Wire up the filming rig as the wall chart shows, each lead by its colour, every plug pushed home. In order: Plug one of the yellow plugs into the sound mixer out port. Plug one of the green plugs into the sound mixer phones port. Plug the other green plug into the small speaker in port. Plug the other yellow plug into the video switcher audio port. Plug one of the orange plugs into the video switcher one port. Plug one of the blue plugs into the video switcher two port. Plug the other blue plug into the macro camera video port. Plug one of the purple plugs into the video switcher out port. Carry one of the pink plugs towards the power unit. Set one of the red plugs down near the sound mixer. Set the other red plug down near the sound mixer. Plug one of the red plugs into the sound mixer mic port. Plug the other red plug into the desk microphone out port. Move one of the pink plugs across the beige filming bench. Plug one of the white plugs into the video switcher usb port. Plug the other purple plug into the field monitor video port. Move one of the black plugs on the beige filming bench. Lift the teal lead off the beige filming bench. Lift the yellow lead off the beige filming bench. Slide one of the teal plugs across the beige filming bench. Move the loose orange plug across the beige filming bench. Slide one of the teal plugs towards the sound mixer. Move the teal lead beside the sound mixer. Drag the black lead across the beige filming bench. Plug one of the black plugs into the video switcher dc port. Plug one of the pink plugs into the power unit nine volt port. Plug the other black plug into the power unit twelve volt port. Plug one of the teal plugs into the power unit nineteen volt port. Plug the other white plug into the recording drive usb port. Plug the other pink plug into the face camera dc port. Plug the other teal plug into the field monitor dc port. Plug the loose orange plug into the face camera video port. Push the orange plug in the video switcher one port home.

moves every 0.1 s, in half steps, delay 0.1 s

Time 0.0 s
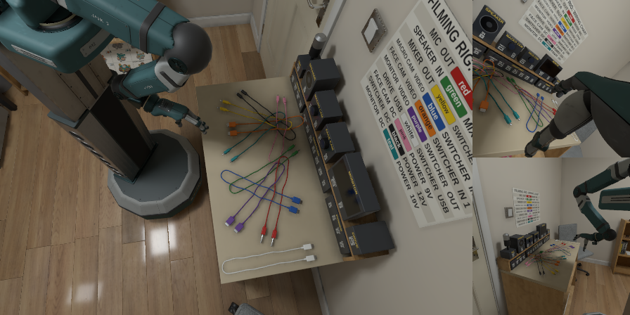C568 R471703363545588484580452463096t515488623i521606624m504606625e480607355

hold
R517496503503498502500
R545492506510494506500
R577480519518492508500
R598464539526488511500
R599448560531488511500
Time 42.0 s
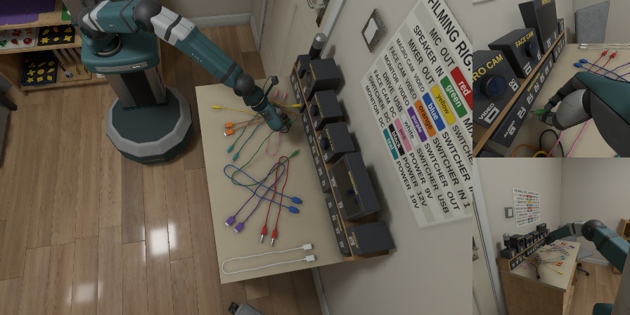C568 R558722382569566528518522404000t516536625i516557626m506545563e441655433

R482502617537514512500t502520492i503480491
R483506615534514513500t503522491i504478490
R491530606530512513500t503524490i501475488
R502556592524510514500t505523490
R521574570519508511500t506521492i503479491
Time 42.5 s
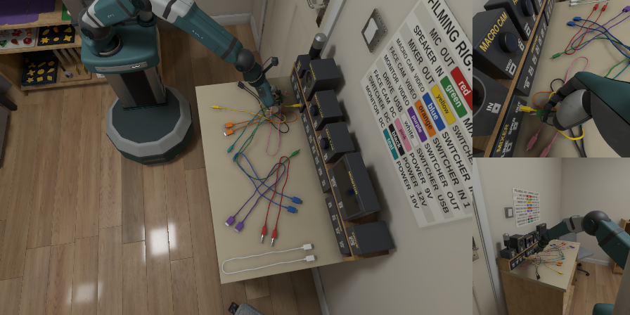C568 R554726411567563539503550413000t514537624i517556626m506545563e439645444

R539570548512504507500t505514496i502486495
R546548525507500504500t504511496i502489496
R543524509t502512496i502488496
R526506499t502511496i502488496
Rt499512496i502487495
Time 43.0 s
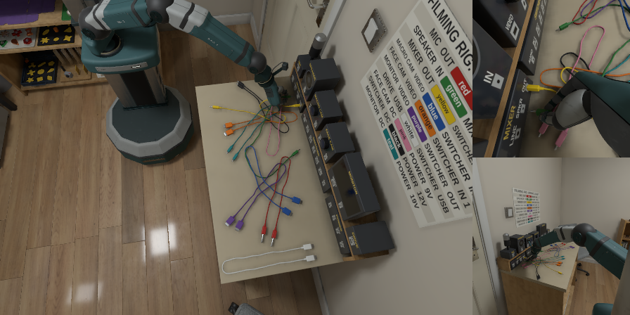C568 R563739419565563542498557418000t517536624i516557626m506545563e448657446

hold
hold
R500500500i502487496
hold
hold
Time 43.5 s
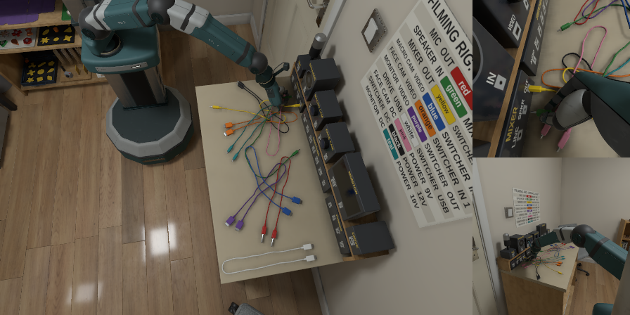C568 R564739419565563542499557418000t516536624i516557626m506545563e448659446

hold
hold
R506500501500504493500
R512500500501506487500
R513500501500506488500
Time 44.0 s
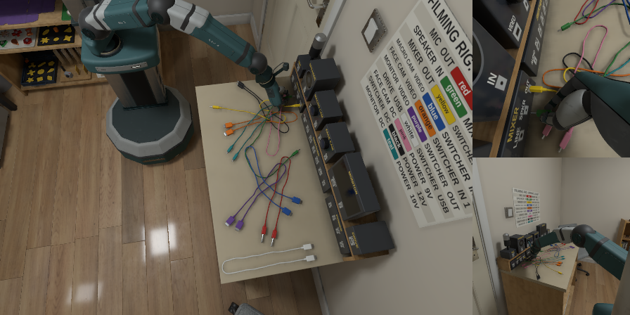C568 R565739419567561542499557418000t515536624i516557626m506545563e448659446

R512498500
R511500502501500498500
R509500501
R506498501t502513496i503485495
Rt503515495i503483493
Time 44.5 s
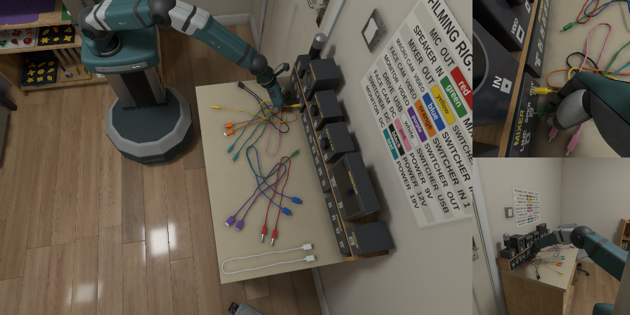C568 R567738419570558541500557418000t514537624i516557626m506545563e449660446

R504498505t503517494i503480492
R504500505t504519493i504478491
Rt505522491i505476489
Rt505524490i505474488
hold
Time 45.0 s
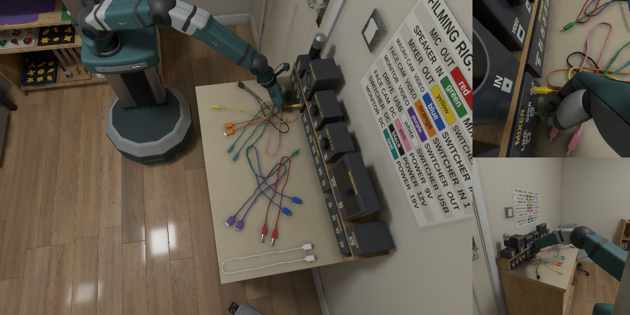C568 R567739419570558541500557418000t513538624i516557626m506545563e449660446

hold
hold
R503498502
R501498503
R496498502
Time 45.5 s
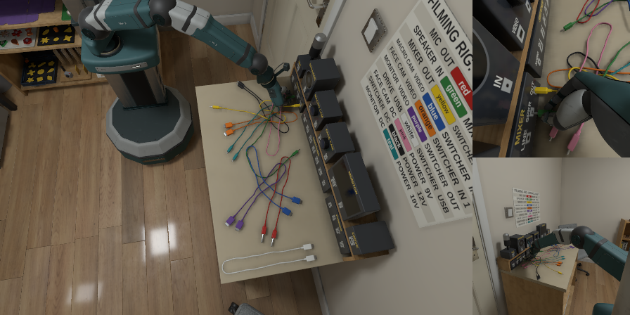C568 R567738419570558541500557418000t513538624i516557626m506545563e449660446

R491500499500500500500
R489500496t506521492i504477490
R489498496t505514496i502484494
R492498498t504511497i502487496
Rt502512496
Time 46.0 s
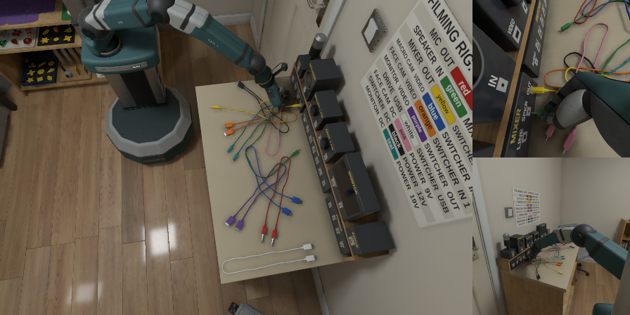C568 R565738419570558540500557418000t515537624i516557626m506545563e448658447

Ri502486495
hold
hold
hold
hold
hold
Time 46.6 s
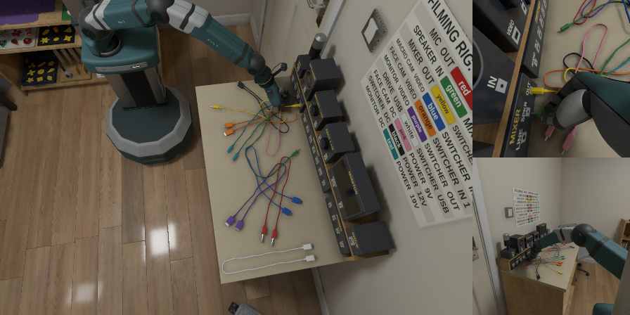C568 R565738419570558540500557418000t514536624i516557626m506545563e448658446

R504498500503500506500
R509498501505500512500
R512498500
R511500502
R510498503
